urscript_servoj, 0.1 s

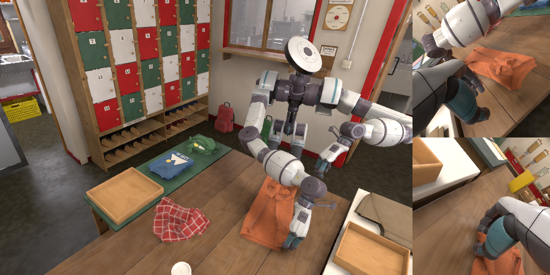R joints 102 1 -72 58 26 -84 57, 942 106 29, -4 -21 -98, 99 -14 -1, 32, tips 22 32 153, 30 84 155, 6 85 154. L joints 88 74 -57 140 65 -65 33, 548 211 147, -1 0 -100, -84 54 1, 40, tips 22 -28 153, 29 -88 155, 6 -88 155. Torso joints 351. Base. Camera 1667 4 902, -80 -32 -51, -38 92 2
servoj([1.7850, 0.0150, -1.2502, 1.0041, 0.4563, -1.4675, 0.9982]) # right
rq_move(187) # right
set_thumb([0.022, 0.032, 0.153]) # right
set_index([0.030, 0.084, 0.155]) # right
set_middle([0.006, 0.085, 0.154]) # right
servoj([1.5328, 1.2957, -0.9912, 2.4384, 1.1265, -1.1300, 0.5812]) # left
rq_move(169) # left
set_thumb([0.022, -0.028, 0.153]) # left
set_index([0.029, -0.088, 0.155]) # left
set_middle([0.006, -0.088, 0.155]) # left
set_torso([0.351])
set_base([0.000, 0.000, 0.0000])

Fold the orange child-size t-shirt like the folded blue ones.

rq_move(204) # right
set_thumb([0.022, 0.037, 0.153]) # right
set_index([0.030, 0.079, 0.155]) # right
set_middle([0.006, 0.080, 0.154]) # right
rq_move(170) # left
set_thumb([0.022, -0.027, 0.153]) # left
